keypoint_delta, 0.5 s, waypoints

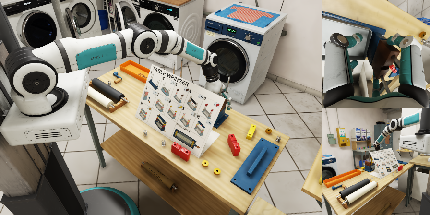R 286 789 894, 27 93 -23, 17 -29 -94, 103, tips 0 -63 147, 50 -17 147, 36 50 147, -32 43 147, -59 -19 147. Base. Camera 879, 0 67 75, 100 1 0

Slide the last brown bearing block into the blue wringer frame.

R500505499498501506500499497t500499500i501500500m501501500r499500500l500500500 B500500500
